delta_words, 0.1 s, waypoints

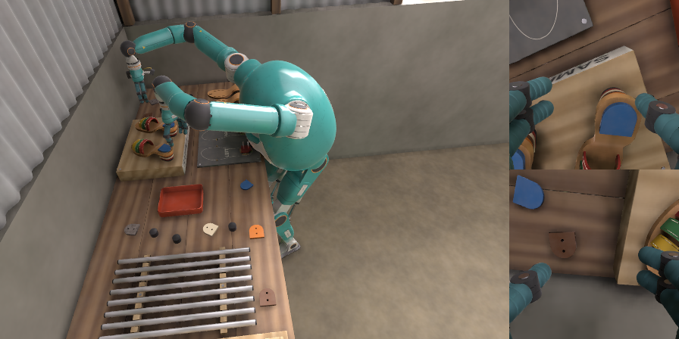R -587 792 1338, 0 100 -1, 24 -1 -97, 77, tips 0 -47 145, 12 47 147, -12 47 146. L -359 792 997, 1 100 -4, -35 -3 -94, 73, tips 0 46 145, 12 -45 147, -12 -45 147. Base. Camera 956, -3 71 71, 100 4 0

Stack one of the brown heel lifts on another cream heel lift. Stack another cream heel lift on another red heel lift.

R left 10 down 13 away 12 tipaway 0 close 8t500506500i500495500m500495500 L right 9 down 2 near 22 tipaway 1 close 8t500494500i500505500m500505500 B500500500
